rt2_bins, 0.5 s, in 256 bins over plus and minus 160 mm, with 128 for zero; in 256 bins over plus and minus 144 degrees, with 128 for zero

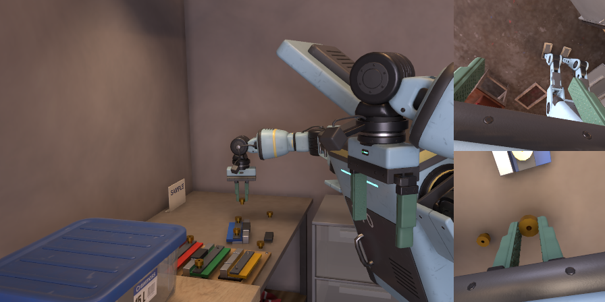R 243 -745 95, 0 -1 -100, 96 -30 0, 23. L 311 368 364, 0 1 -100, 0 -100 -1, 110. Base. Camera 653 941 589, -20 -96 -17, -98 21 -3

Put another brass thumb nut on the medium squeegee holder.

0 170 213 126 128 128 160 255 128 128 128 128 128 128 0 128 128 128
